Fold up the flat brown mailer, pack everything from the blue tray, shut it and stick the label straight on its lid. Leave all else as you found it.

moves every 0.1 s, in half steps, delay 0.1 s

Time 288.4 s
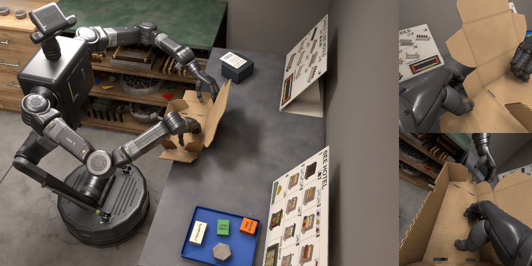C549 R478809518501600501544499590064t515506624i521584625m504585625r488587622l472588609e404778459 L499802567507588453411526536041t515481624i521424626m504426625r488425622l473423609e426775661

L454492451528496489500t500496500i500503500m500501500r500506500l500506500
L466498441530492489500t501488498i500506499m500503499r500506500
L481502436529488487500t501479495i500512498m500506499
L491506435525482486500t502478493i500513497m500507498r500502500l500502500
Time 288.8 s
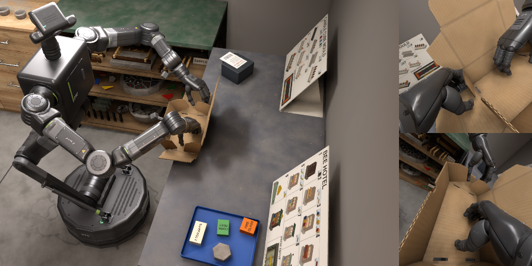C549 R478809518501600501544499590064t515506624i521584625m504585625r488587622l472588609e404778459 L489801560515595471411526539034t515476624i521427625m504427625r488430622l473428609e430774655

L501510439521480486500t502479493i500513497m500508499
L508512445518480489500t501488496i500509498m500507499
L517518452512484492500t499500501i500502500m500504500e525506429
L519520463503488494500t498521507i501489503m500496502
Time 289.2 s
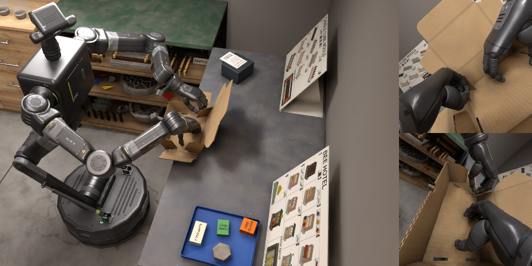C549 R478809518501600501544499590064t515506624i521584625m504586625r488587622l472588609e404778459 L490804547527596490409529530000t517452617i520442623m504438623r488432622l473430609e439777635

L514512480i501488503
L501502492
L481488503i500494501
L464474508500500502500i500496501
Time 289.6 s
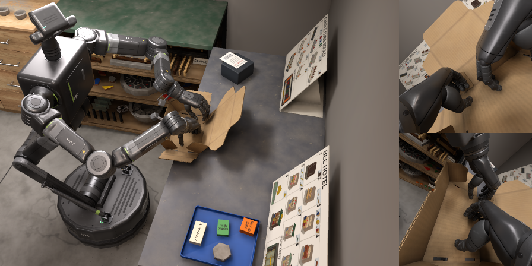C549 R478809518501600501544499590064t515506624i521585625m504586625r488587622l472588609e404778459 L492806543530595491409531526024t515471624i521432625m504433625r488432622l473430609e440778632

L469458513498498512500t500501500i500498501
L485442514498498524500
L496436513497500530500i500501500
L497436514496500532500i500503499
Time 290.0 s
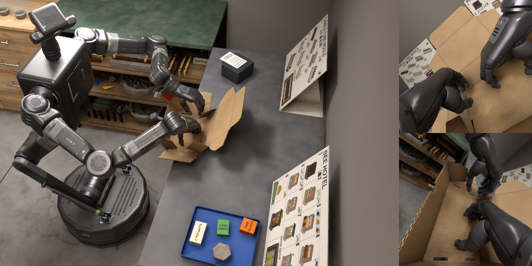C549 R478809518501600501544499590064t515506624i521585625m504586625r488587622l472588609e404778459 L486798546522597490406524525027t515473624i521429626m504433625r488432622l473430609e441775633

L497436516494500531500i500504499e510456500
L496440513495500530500
L499460508496500520500
hold
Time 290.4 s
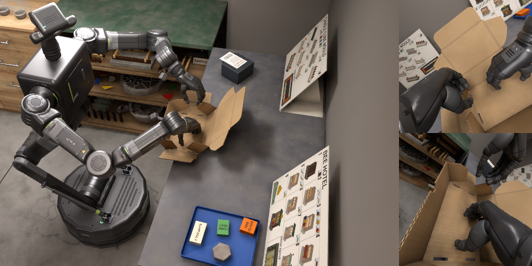C549 R478809518501600501544499590064t515506624i521585625m504586625r488587622l472588609e404778459 L485785549500599486403503525026t515473624i521432625m504433625r488432622l473430609e443766633

L500498500
hold
hold
hold
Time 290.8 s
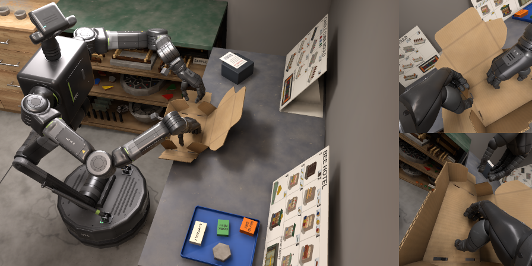C549 R478809518501600501544499590064t515506624i521585625m504586625r488587622l472588609e404778459 L484783549496599486403500525026t515473624i521433625m504433625r488432622l473430609e443765633

Lt500504501i500494501m500504498r500501500
Lt500516502i498482502m501516486r500513493l501505499
Lt500529501i496470500m501521469r501526476l505523488
Lt500533498i495470498m501518458r502527455l507532468
Lt500525497i496479497m501508465r502515456l505524458
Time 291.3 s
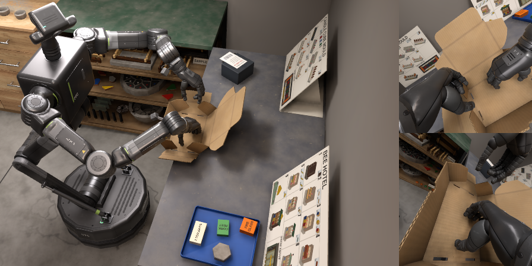C549 R478809518501600501544499590064t515506624i521585625m504586625r488587622l472588609e404778459 L484783549496599486403500525041t515488626i520415627m505448610r489446613l474438607e443765633

Lm501503483r501503473l501509464
Lm501501494l500500481
Lm500500497r500500498l500499495
Lr500500498l501500498
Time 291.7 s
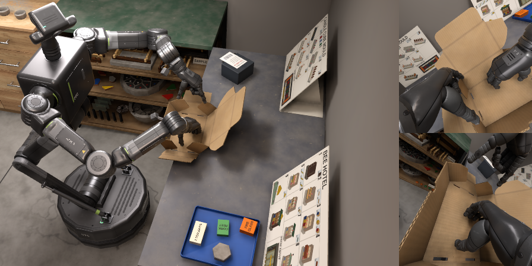C549 R478809518501600501544499590064t515506624i521585625m504586625r488587622l472588609e404778459 L484783549496599486403500525071t515512623i516395624m506457577r490461570l479462562e443765633

Lr500500498l500500499
Lr500500498
Lr500500498l500499499
hold
Lr500499499
Lr500499499
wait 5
R496492497m500501500l500501500 L508502503481496505500t500490502i499511502
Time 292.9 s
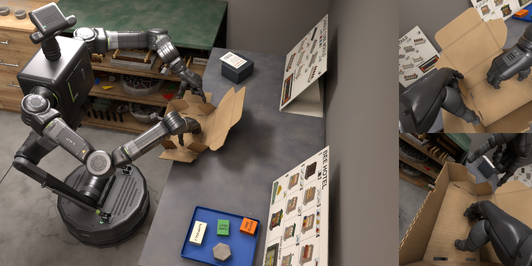C549 R478809518501600501544499590064t515506624i521585625m504586625r488587622l472588609e404778459 L484783549496599486403500525072t515512623i516395624m506456575r490460566l479461560e443765633

R492464501t500501500i500502500r500501500 L517504509461496511500t500485502i499516502
R470436519502496498500t500498500i500502500m500502500r500502500l500502499 L519504516451496513500t500485501i500516501
R441424536500490500500i500503500e499472484 L515502517449496513500t500489500i500504500
R425426543498486500500i500502500e499470484 L511504516449494513500t500498500i500503500
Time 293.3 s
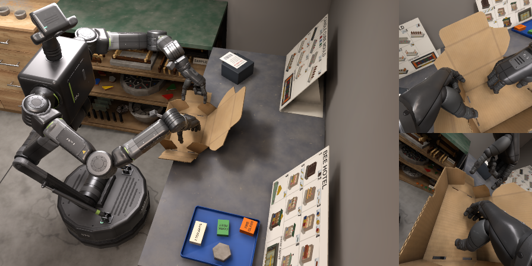C549 R476803519500600501543499590064t515507624i521586625m504587625r488588622l472589609e404776458 L488784550491593465403499522051t515499625i515410626m506456575r490460566l479461560e439771640

R423434543498488502500 L514504513451494513500t500499500
R420452548498492502500 L518506511451496513500t500494500i500509500m500500499r500500499l500500499
R415472554500494502500 L518508511451496513500t500499500i500501500r500500499l500501500
R412492559 L516510511451494513500t500496500i500504500l500501500
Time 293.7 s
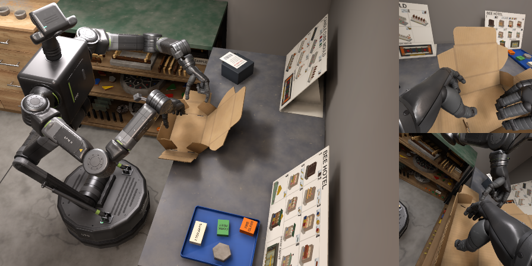C549 R460789529500600499536501593067t515506624i521588625m504588625r488589622l473587610e404771455 L491784551484573434402497520044t515495625i515414626m506456574r490460566l479461560e432781648

R414506561 L515508509451494513500t500501500i500497500r500500501e467542514
R421522565 L515510507451494513500m500500501
R437540564 L513510506451494513500l500499500
R471566556 L509514504452496516500
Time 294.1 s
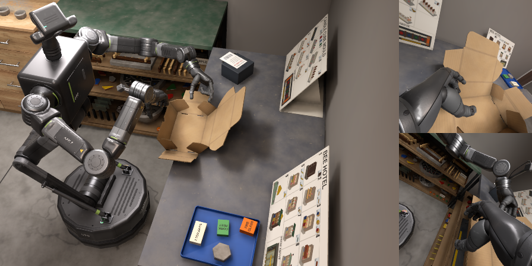C549 R443790542500600499535501594067t515506624i521588625m504588625r488589622l473587610e404774456 L494785553481543412402494518042t515493625i515414626m506456574r490460566l479462560e425791651

R500580545 L510516502452494518500
R507556526 L509518498452494518500
R503520507 L505516497456494516500
L501508496472496509500r500500499
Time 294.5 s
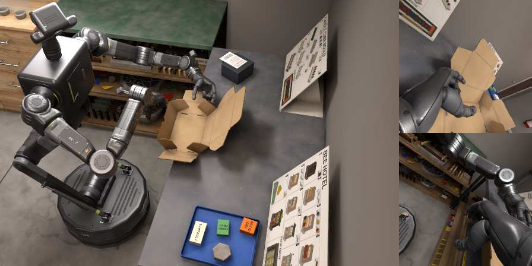C549 R440804551499600499534501594067t515506624i521588625m504588625r488589622l473587610e405781461 L497787553482508402402487517043t515493625i515413626m506456575r490460567l478461560e419802647

L498502498
hold
hold
R498498500
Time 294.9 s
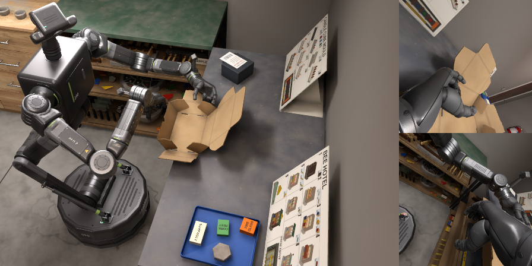C549 R440804551500600500534501594067t515506624i521588625m504588625r488589622l473587610e404782461 L497788553484495401403485517043t515493625i515413626m506456575r490460566l478461560e416807643

hold
R496496497 L496496497
R494494497 L492496497
hold
hold
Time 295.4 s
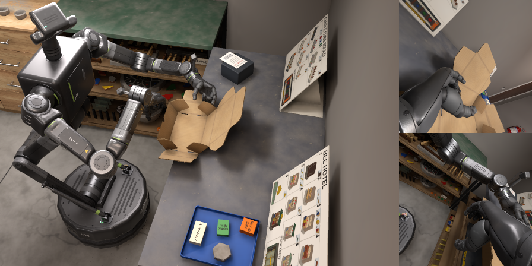C549 R440804551500600500534501594067t515506624i521588625m504588625r488589622l473587610e404781461 L497788553484495401403485517043t515493625i515413626m506456575r490460566l478461560e416807643

L498496500
hold
R498498498 L498498500500500502500
R503498496 L495510503501500508500
R507496495 L493518507502502513500
R507496495 L489516506502502509500
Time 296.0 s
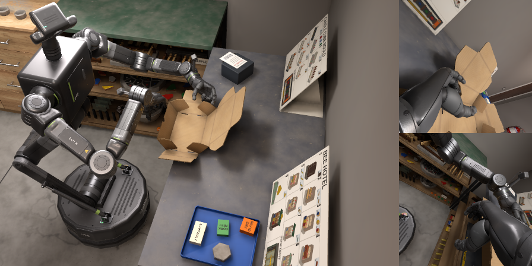C549 R441804551499600500534501594067t515506624i521588625m504588625r488589622l473587610e404781461 L497790553484495401403482517043t515493625i515413626m506456575r490460566l478461560e415807644

R507496497 L487508504501500504500
R509496498 L481502503501500504500
R511496496 L475500504501500506500
R513494496l500502499 L471500503502500509500
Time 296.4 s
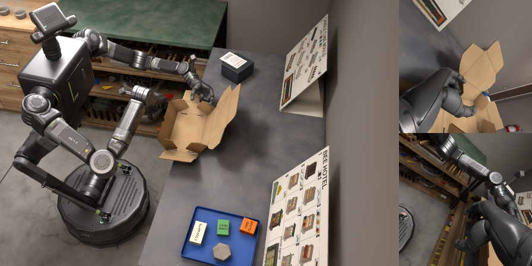C549 R443803550500600500534501594067t515506624i521588625m504588625r488589622l473587610e405781461 L494791555484494402404478517043t515493625i516413626m506456575r490460566l478461560e414807647

R515492497 L471502501502500509500i498500499
R517492495l498505499 L471502503502500509500i498500499
R520494493l498507498 L473504503502500509500
R520494493l497507498 L475506502502502509500i497498500
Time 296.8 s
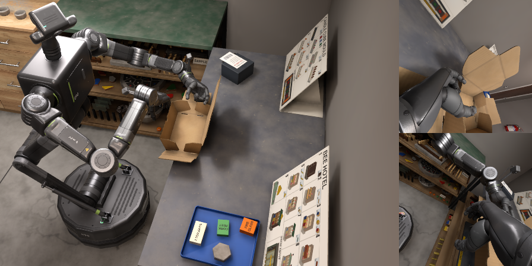C549 R446802550499600500534501594067t515506624i521588625m504588625r488589622l474587610e406780462 L488791556484495401405473516043t515493625i516415625m506456575r490460566l478461560e411806652

R521496496 L478508500i497498500e492492519
R519496495 L486508501501500504500
R517498495 L492506501500500500500i497497499
L496510499497500483500
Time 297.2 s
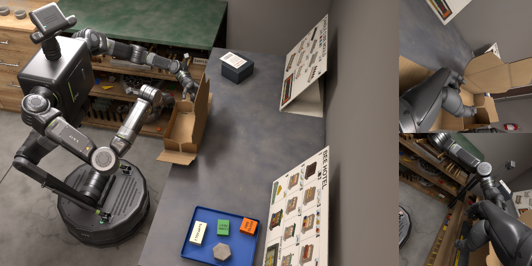C549 R451802549499600500534501594067t515506624i521588625m504588625r488589622l473593608e407779463 L485791556484495401406470516042t515493625i515415626m506456575r490460566l478461560e410804656

Rl499500500 L496516497494502464500i498496499
L496520497493500458500i498497500
Rl498499500 L498520500493500460500
L498514500496500475500i498497500
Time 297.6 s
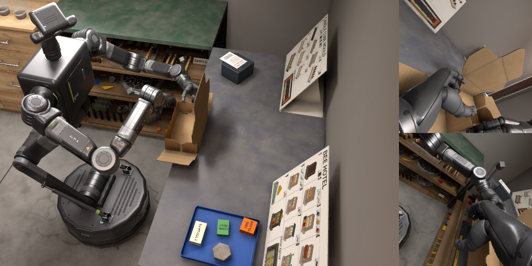C549 R451802549500600500534501594067t515506624i521588625m504588625r488589622l473592608e407779463 L484794556483494402402494518043t515493625i515414625m506456575r490460566l478461560e405812650

R496498497l499498501
R476494487 L500506498t497501500i499500500
R456490472t500504500i500497500m500497500r500497500l500495501 Lt497496500i501506500m500500499r500500499l501500499
R455488437507504497500t501505500m500499500r500495500 Lt497491500i501510500m500500497r500500497l501500497
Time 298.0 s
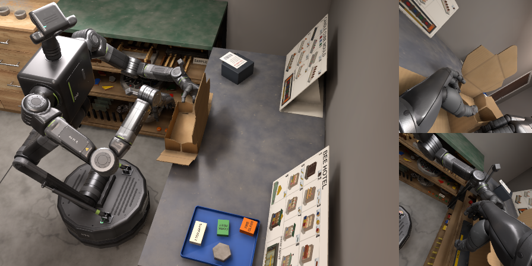C549 R448801547500600499534501594067t515506624i521588625m504588625r488589622l472590609e406779462 L485794556482494402402502518043t519493625i515414626m506456575r490460566l478461560e403816645

R466488406513506494500t501516500i500492500m500496500 Lt497488499i501512499
R473490389516506493500t500502500i500499500m500500501 Lt497491499i500507500m500500497r500500497
R476490388516506493500t500510499i500494500m500496500e402500413 Lt496497499i499500500m500500497r500500497l500500498
R475488390515506495500t500494500i500501500m500498500e397492420 Lt496502500i499496500m500500497l500500498
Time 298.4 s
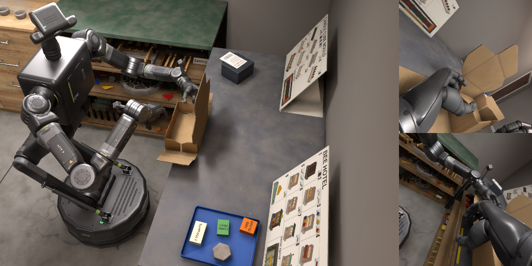C549 R442799528505600508538491592054t515515624i521583625m504585625r488584622l472586609e392781446 L485795556482495402402502518030t519485624i516423625m506456571r490460563l479461557e403816645

R475488392515506495500 Lt496504500i499495500m501500497r500499498l500500498
R477490392515506495500 Lt496504500i499495500l500499499
R477492392515506495500 Lt496505500i499496500m501500500r500499500
R477492390520506491500 Li499496500m500500502r500500502l500500501
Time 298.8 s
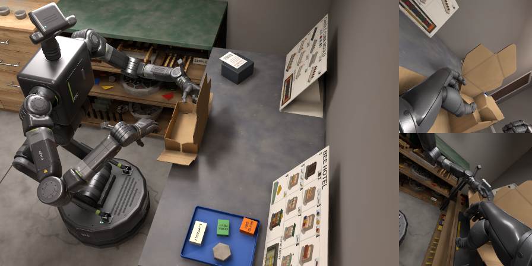C549 R437797505510598519541478588057t515511624i521583625m504583625r488584622l472586609e369779431 L485794556482494402402502518034t519487624i516419626m507456568r490459560l479460554e403816645

R479496390522506490500 Ll500501502
R482502389525506488500 Lt496503500i499497500m499500502r500500503l500501503
R486504390525506486500 Lt496503500m500500502
R489506392527506487500e428474491 Lm500500502
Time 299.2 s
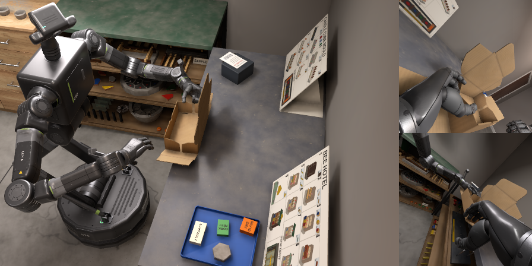C549 R432796480520591537543458580058t515510624i521583625m504583625r488584622l472586609e341773423 L484794556482494402402502518038t519490625i516416626m506456571r490459563l478461557e403816645

R501504396525506486500e458486496 Li499498500m500500502r500500501
R537504421520504489500e515528507 Ll501500501
R575504447514502492500e568560519 Lt496502500
R600504476509500496500e601562527
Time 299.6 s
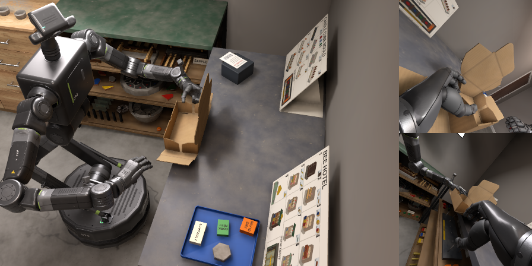C549 R437797463529582549542443571058t515510624i521583625m504583625r488584622l472586609e338773423 L484794556482495402402502518039t519490625i516415626m506456572r490459564l479461558e403816645

R606500489505500497500e608544530 Lr500500501
R567498498
R526496503 Lm500500501
hold
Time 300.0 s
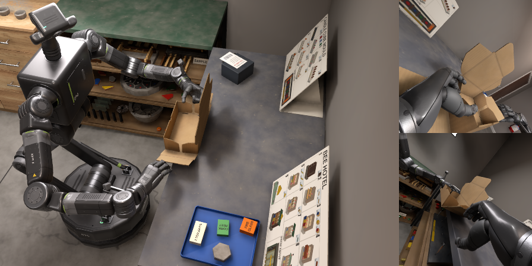C549 R454797460530580552540440569058t515510624i521583625m504583625r488584622l472586609e358783429 L485794556482494402402502518040t520492625i516416626m506456573r491459565l479461558e403816645

hold
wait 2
R501500504
hold
R501500504
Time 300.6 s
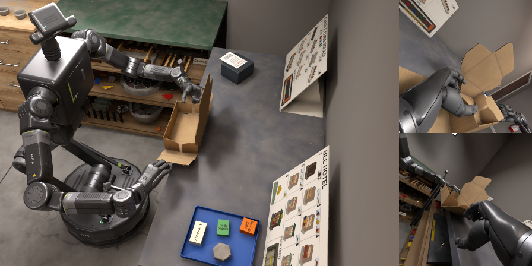C549 R454797461530580551540440569058t515510624i521583625m504583625r488584622l472586609e357783429 L484794556482494402402502518040t520491625i516415626m506456573r491459565l479461558e403816645

hold
hold
hold
R501492541498502502500
R500486577498506502500
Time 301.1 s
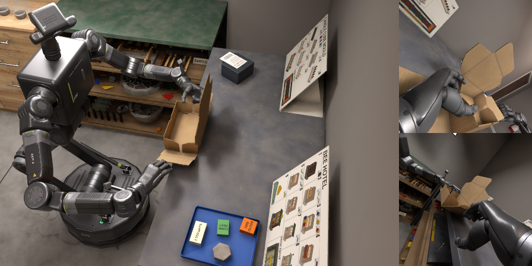C549 R454798461530580551540440569058t515510624i521583625m504583625r488584622l472586609e358783429 L484794556482494402402502518040t520491625i516415626m506456573r491459565l479461558e403816645

R502472578498504502500
R506458558498502502500
R511454549495500503500
R511458551493500505500
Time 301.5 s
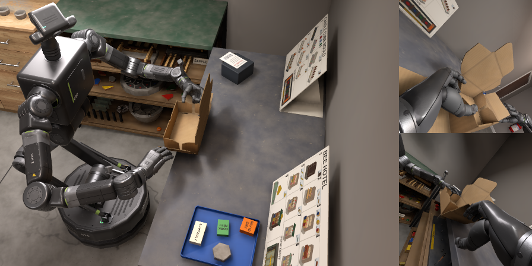C549 R454792474530582549543442569058t515510624i521583625m504583625r488584622l472586609e357782428 L484794556482494402402502518041t520491625i516415626m506456573r491459565l479461558e403816645

R512460555491500504500m500501500e529478499
R512466559491500504500
R511472561491500504500
R513478563493500505500
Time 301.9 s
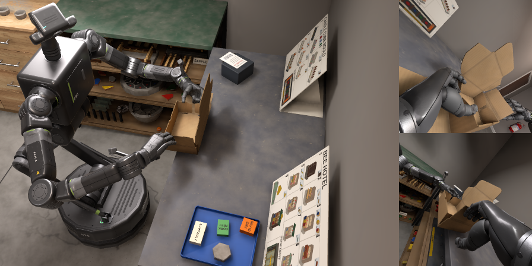C549 R457784487527586543545449573058t515510624i521583625m504583625r488584622l472586609e366778429 L484794556482494402402502518041t520491625i516415626m506456573r491459565l479461558e403816645

R514488566493500503500
R516498566493498503500t500499500i500502500m500501500r500501500l500501500
R527508562491490504500i500503500
R537518554488482508500t500498500i500505500m500502500r500502500l500502500
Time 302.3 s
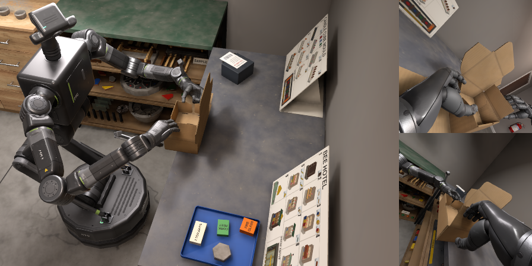C549 R460782498524589539546454576057t515510624i521581625m504584625r488584622l472586609e373777432 L484794556482494402402502518041t520491625i516415626m506456573r491459565l479461558e403816645

R533530543480476511500t500497500i500508500m500503500r500503500
R522540535474474511500i500508500l500502500
R514542525467476512500i500506500e559474535
R507542518465480512500t500501500i500501500r500499500l500499500
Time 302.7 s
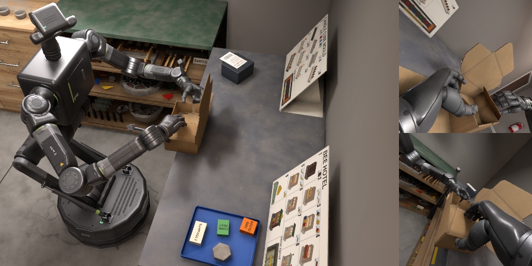C549 R466789507512595530536468587064t515507624i521587625m504587625r488587622l472589609e388776440 L485794556482494402402502518041t519491625i516415626m506456573r491459565l479461558e403816645

R502542511463488512500t500506500i500495500m500499500
R501540506466496510500t500512500i500491500m500497500r500495500l500495500
R500534500470500509500t501521498i500487500m500494500r500496500
R498528498476500508500t502531494i500484499m500492499r500496500l500496500
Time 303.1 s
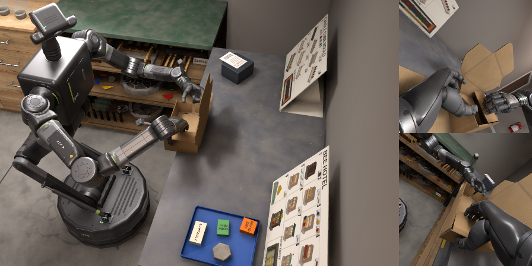C549 R466798509502600506529493595059t515511624i521585625m504586625r488585622l472587609e397771446 L485794556482494402402502518041t519491625i516415626m506456573r491459565l479461558e403816645

R499524496480500507500t502530493m500492499
R498522498485500503500t503531492i500484497m500488498r500496500l500497500
R498520500489500502500t502520494i499483496m500490499r500491500l500492500
R498516502493500503500t501512498m500492500r500489500l500489500
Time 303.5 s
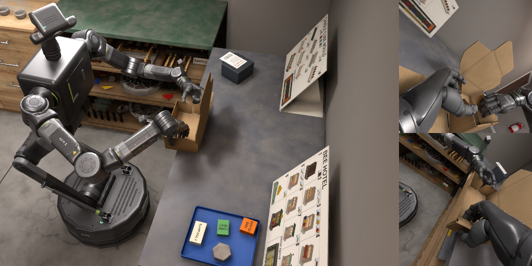C549 R466802507497600491529509595029t516531621i521573625m504576624r488581622l472583609e399769448 L485794556482494402402502518040t520491625i516415626m506456573r491459565l479461558e403816645

R500514500495500503500t500506500i500492499r500490500l500490500
R498518498495500503500t500506500i500491499
R497518493496500501500i500494499m500498500r500497499
R498520489496500501500t501511497i500494499
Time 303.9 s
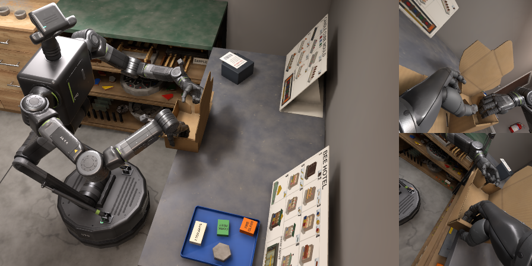C549 R466804507496599487529514595022t515531623i521567624m504570624r488570622l472571609e401769449 L484794556482494402402502518041t519491625i516415626m506456573r491459565l479461558e403816645

R497522485t501515496i500493499m500498500r500498499
R497522483t502518493i500491498m500496499
R497522483500502502500t502521492i500490498m500495499r500497500
R497524483t503521491m500494499 L501508496
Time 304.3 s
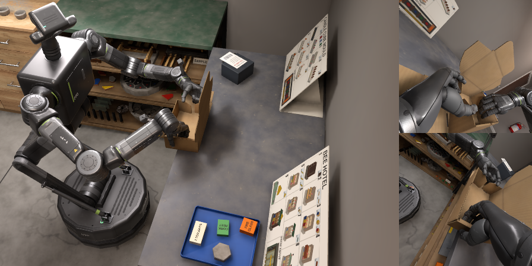C549 R466804507497599486528514595021t515532622i521567624m504571624r488570621l472570609e400769449 L484794557482494402402502518040t519491625i516415626m506456573r491459565l479461558e403816645

R497524483
R497524483499502504500r500496499
R496524479508502501500
R494524475519502497500
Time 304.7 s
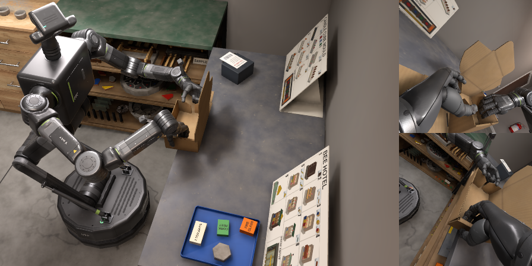C549 R466804506498599489528511595020t516534622i521568624m504571624r487570621l472570609e399770448 L484794557482494402402502518040t519491625i516415626m506456573r491459565l479461558e403816645

R495522473523502494500
R495522473523502494500
R496520477523502496500t502517494i499487497r501496499
R497518481523502496500l500498500e469522482
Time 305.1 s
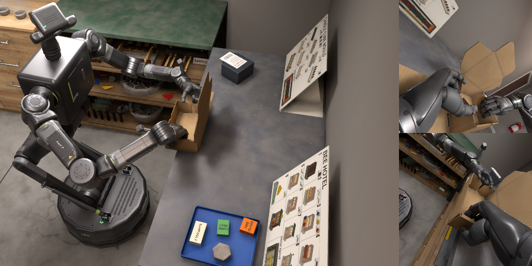C549 R465805504503600507528493596018t516537620i521570625m504572625r487572622l472571609e392776444 L484794556482494402402502518040t519491625i517415626m506456573r491459565l479461558e403816645

R497518483521502496500
R497516485521502496500
R499514486517504495500t502512495i500485496l500497499
R498512489515504497500t502514495i500482495m501488497
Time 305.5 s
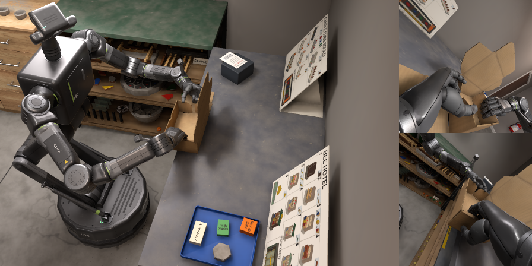C549 R465805503506598521527478594015t516541619i520570625m504572625r488573622l472573610e389778442 L484794556482494402402502518040t519491625i517415626m506456573r491459565l479461558e403816645

hold
hold
Rr500496499l500495500
hold
